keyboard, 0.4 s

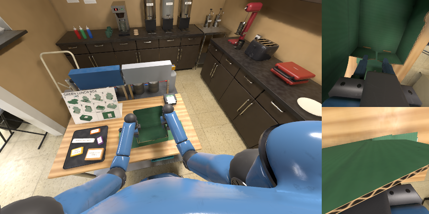R 45 785 414, -1 100 0, 98 1 22, 48. L -196 812 360, -1 100 1, 22 1 -98, 44. Base. Camera 896, 0 79 61, 100 0 0

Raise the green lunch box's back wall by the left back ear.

R> d87 f6 w13 L> x1
